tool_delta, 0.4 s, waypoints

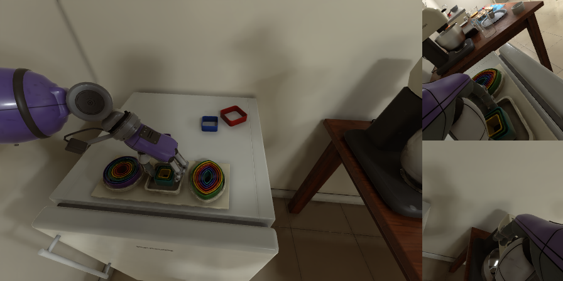R 340 -24 159, 0 100 0, 44 0 90, 96, tips 15 -12 123, 21 106 124, 4 106 125, -13 107 122. L -116 371 255, 0 100 0, -99 0 11, 46, tips 15 -16 124, 24 -76 125, 7 -77 125, -10 -43 56. Base. Head 26 45. Camera 402, 0 70 71, 100 0 0

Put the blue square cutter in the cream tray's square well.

R500500500 L499499478500500500518t500509500i500490500m500491500r500501505 B500500500 E501500
